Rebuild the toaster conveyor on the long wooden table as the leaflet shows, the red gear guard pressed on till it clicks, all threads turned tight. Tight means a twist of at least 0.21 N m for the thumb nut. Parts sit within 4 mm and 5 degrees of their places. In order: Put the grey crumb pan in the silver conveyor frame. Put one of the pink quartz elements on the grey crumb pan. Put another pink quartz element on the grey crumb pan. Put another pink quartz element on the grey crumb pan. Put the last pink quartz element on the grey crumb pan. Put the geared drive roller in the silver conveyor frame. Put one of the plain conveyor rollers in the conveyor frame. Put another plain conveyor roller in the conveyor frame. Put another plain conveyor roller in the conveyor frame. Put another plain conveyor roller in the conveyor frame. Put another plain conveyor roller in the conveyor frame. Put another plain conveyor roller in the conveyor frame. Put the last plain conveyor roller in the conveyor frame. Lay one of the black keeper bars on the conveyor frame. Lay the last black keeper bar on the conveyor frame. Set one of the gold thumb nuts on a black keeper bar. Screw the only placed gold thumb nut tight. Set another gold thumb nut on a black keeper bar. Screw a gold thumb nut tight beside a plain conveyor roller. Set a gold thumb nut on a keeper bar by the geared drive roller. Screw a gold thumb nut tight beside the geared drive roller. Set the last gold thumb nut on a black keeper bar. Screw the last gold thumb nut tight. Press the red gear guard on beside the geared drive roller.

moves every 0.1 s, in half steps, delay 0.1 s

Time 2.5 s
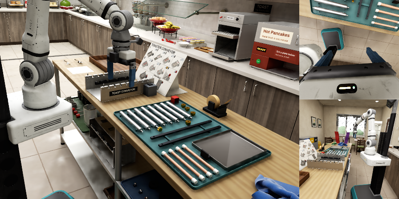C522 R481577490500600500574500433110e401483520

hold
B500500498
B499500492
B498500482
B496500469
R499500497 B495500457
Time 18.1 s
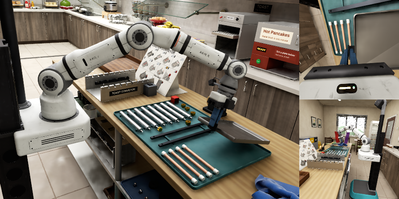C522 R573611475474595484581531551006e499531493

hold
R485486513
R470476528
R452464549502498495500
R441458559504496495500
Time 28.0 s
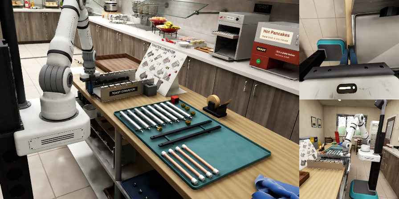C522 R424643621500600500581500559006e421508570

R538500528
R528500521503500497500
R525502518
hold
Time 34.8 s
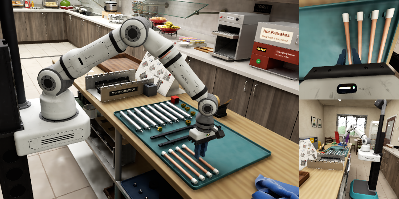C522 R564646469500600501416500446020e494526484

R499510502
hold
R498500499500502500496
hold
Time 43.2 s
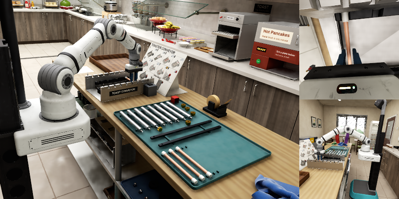C522 R483639664499600501419500441021e451540586

R502410495
R505398485
R515408456498502499500
R523434425498504499500
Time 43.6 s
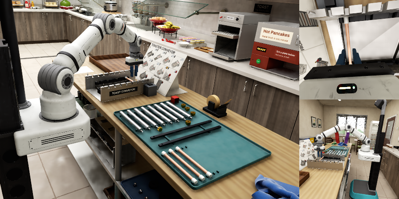C522 R484624662500600501419500441021e449532582

R532464400500506500500
R535484388500506500500
R536500387499506502500
R536504387497504501500
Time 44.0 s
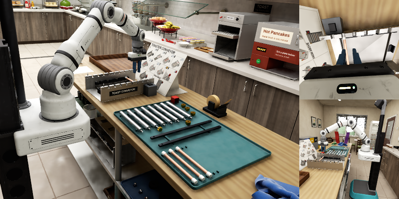C522 R490615645500600501417501444021e450517570

R537506387498504499500
R537508387
R536510387
R536512387
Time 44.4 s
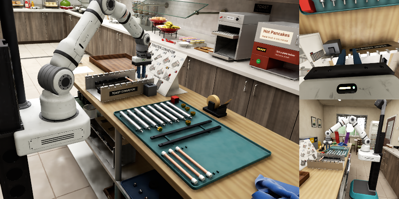C522 R499616619500600501416500446021e453506555

R536512387
R536512387
R536512387
R537512389
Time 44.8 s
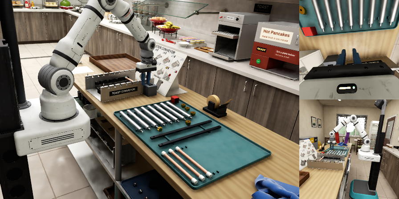C522 R505619599500600501416500446021e456502546

R537512389
R536512387
R536512387
R536512387
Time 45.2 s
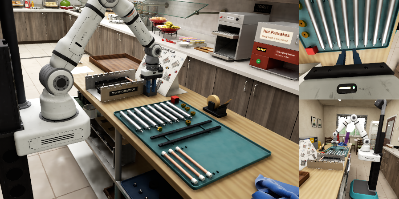C522 R514622574500600501416500446021e460498534

R537512387
R536514387
R536514387
R536514387
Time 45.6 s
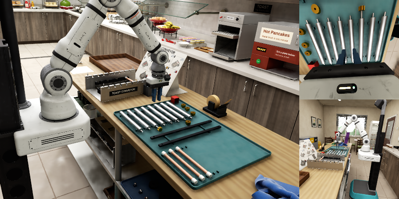C522 R521624554500600501416501446021e463498526

R537512387
R537512387
R536512387
R536514387
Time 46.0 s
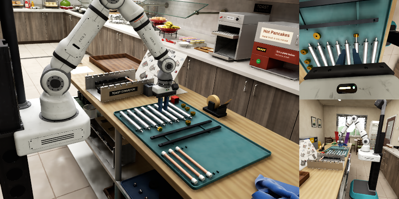C522 R528627532500600501416500446021e468499516

R535514388
R537512389
R537512387
R536512387
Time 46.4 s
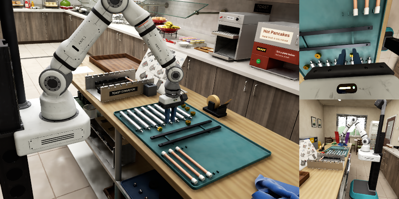C522 R536629510500600501416501446021e474502505

R534512390
R532512400
R524510423
R517506446
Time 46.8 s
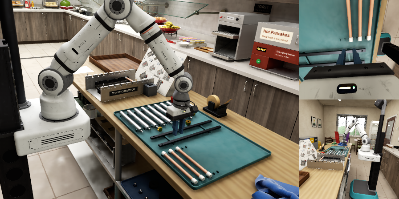C522 R544632486500600501416501446021e480507492

R508502473
hold
R500500500
hold
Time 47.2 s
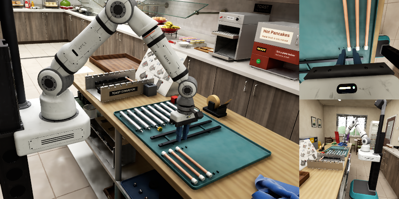C522 R545633480500600500416501446021e481508491

hold
hold
R513506480
R528516458
R541530433
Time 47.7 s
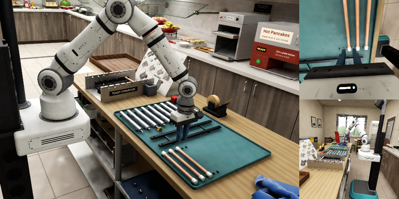C522 R546633480501600500416501446021e481509490

R546538426
R539544438
R528546458
R513546480
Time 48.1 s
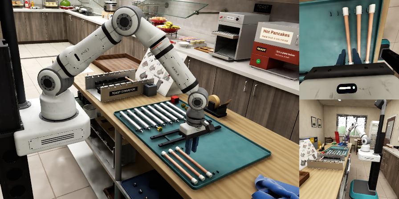C522 R555640467500600501416500446021e488519483

R503542493
R498526499
R499510502500500500500
hold
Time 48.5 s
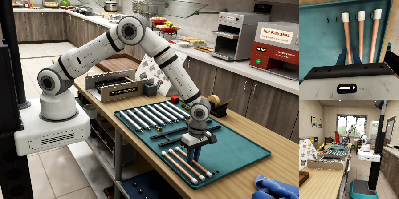C522 R557648464500600500416500446021e492524480

R499500502500500500496
hold
hold
hold
R500500500500500500496
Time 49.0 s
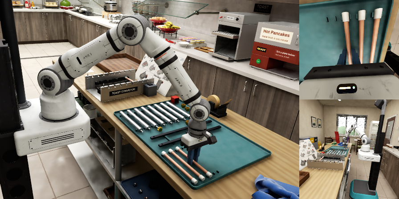C522 R557648464500600500416500446017e492524480

hold
R500498500500500500497
hold
R500500500500500500497
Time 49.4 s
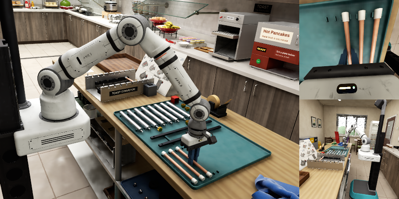C522 R556648464500600500416500446012e492524480

R500500500
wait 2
R500472500
R500444504
R494418524
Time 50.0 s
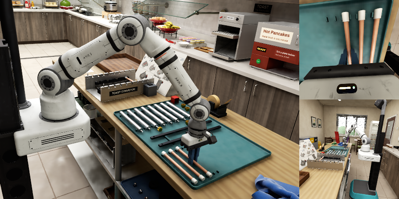C522 R557645464500600500416500446011e490521481

R484414550
R476428579
R467452599500498500500
R463474611
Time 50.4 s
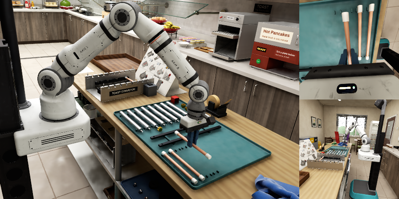C522 R554631473501600500416501446011e484513487

R464482615
R463486617501498503500
R464486615
R464486615502498501500
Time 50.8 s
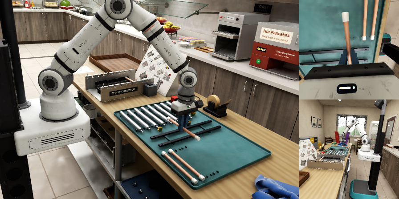C522 R545626498500600500416500445011e477504501

R464486615
R463486617500498500500
R464484615
R464486615502498501500
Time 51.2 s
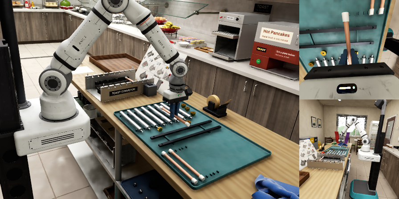C522 R538624519500600500417500444011e472501510

R464484615
R464486615502498501500
R463486617
R463486617
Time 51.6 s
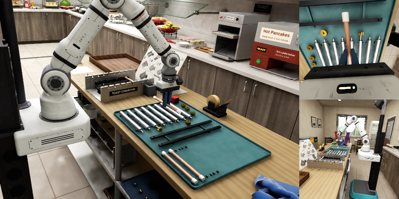C522 R531621542500600500418500443011e467499520

R464484615500498500500
R464484615
R464486615502498501500
R462486614502498501500
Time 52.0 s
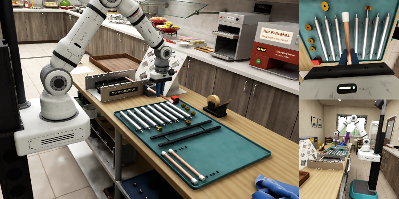C522 R523618565500600499418500443011e462499530

R460486614
R454490613
R450492611
R445494609
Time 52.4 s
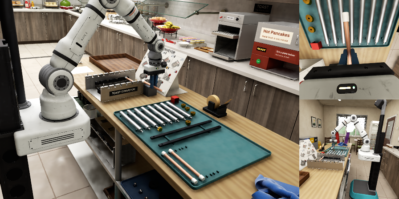C522 R513616591500600500419500442011e457501543

R441496607
R434500602502498501500
R433502601
R429502600
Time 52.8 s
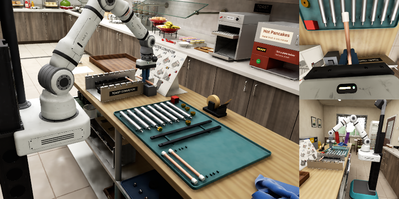C522 R502615609500600500419500441011e454503551

R429502600
R431502594
R437502588
R449502569
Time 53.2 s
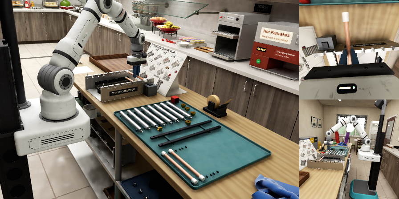C522 R486616631500600500419500441011e447509563

R465502548
R483500523
hold
hold
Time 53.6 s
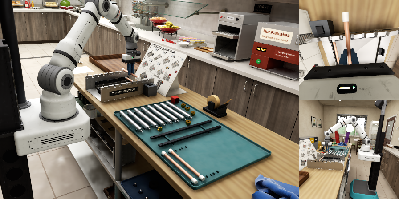C522 R480616639500600500419500441011e445511567

R500500500
hold
hold
R486502518
R471504540
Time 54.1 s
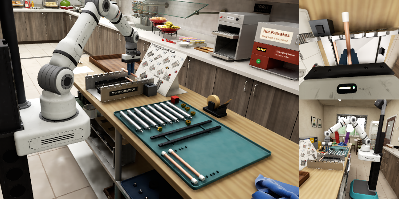C522 R480616639500600500419500441011e445511567

R455512561
R452520568
R462538551
R478552530
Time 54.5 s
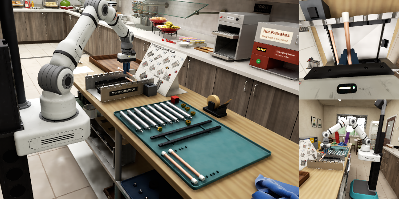C522 R470620652500600500419500441011e442518575

R493562510
R499564502
R500558500
R500546500
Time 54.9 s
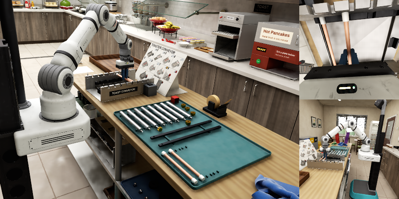C522 R469632653500600500419500441011e442523579

R499534497
R499524497
R500514500
hold
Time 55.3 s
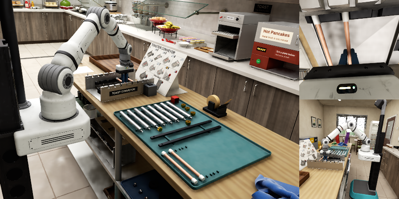C522 R469638653500600500419500441011e443527581

R500500500
hold
hold
R500500500500500500510
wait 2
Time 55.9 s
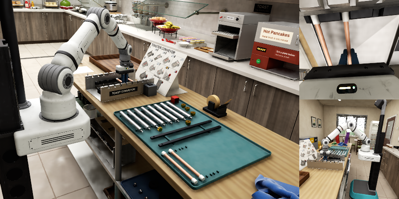C522 R469639653500600500419500441011e443527581

hold
hold
hold
R500474500
R500444500
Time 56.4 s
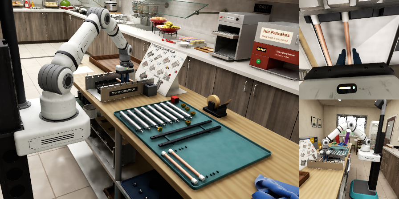C522 R469639653500600500419500441021e443527581

R502412496
R504400486
R514410458498504499500
R526432426498506499500
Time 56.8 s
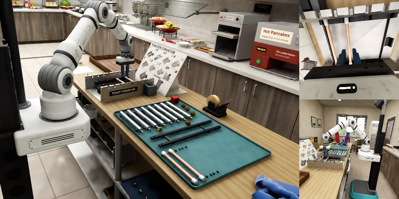C522 R470622652500600501419500441021e442520576

R535462402500506500500
R539484393500506500500
R541500389
R541504389497504501500
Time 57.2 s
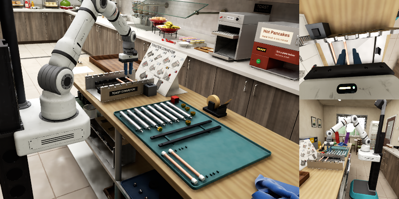C522 R477615632500600501417500445021e443507563

R541506389
R540508391500502500500
R540510391
R540510391
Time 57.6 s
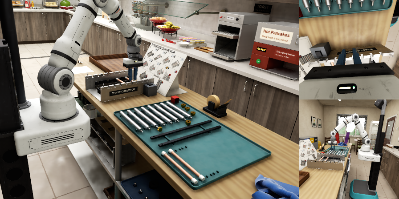C522 R487617608500600501416500446021e446499549

R541512389
R541512389
R540514391
R540512391
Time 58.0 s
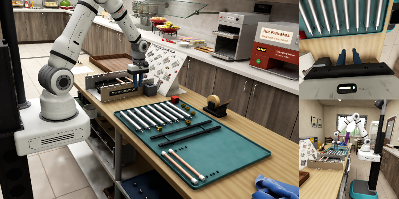C522 R494619589500600501416500446021e449496541

R540512391
R541512389
R541514389
R540514391
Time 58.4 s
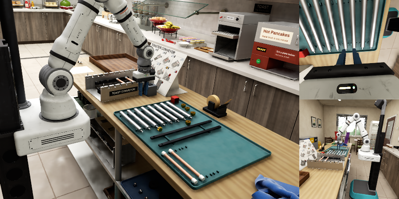C522 R503622567500600501416500446021e452494531

R540512391
R540512391
R541512389
R541514389
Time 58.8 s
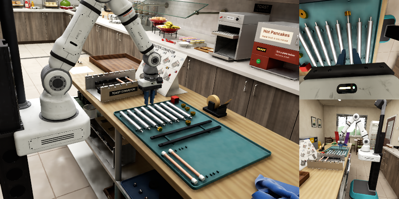C522 R511624545500600501416500446021e457494522

R541512389
R541512389
R541512389
R540514391
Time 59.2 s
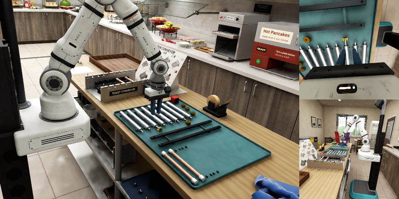C522 R520627523500600501416500446021e463495513

R542514392
R543514390
R543512390
R541514389
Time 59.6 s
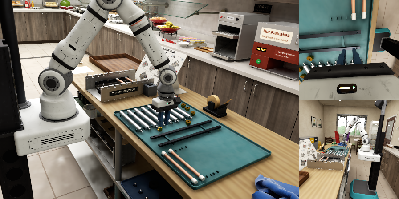C522 R528630501500600501416500446021e469498502

R539512395
R535512402
R527508425
R519506447
